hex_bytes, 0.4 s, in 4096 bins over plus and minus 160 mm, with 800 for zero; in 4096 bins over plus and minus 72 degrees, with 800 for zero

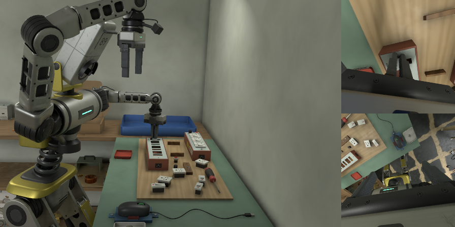R -115 99 1026, 0 100 0, -22 0 -98, 110. L -65 510 1720, 0 100 0, 94 0 -35, 8. Base. Camera 1390, 1 22 98, 100 -5 0

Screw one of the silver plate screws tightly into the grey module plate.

8008008008008008000007FB80A8028007FBD7CCB3800800800
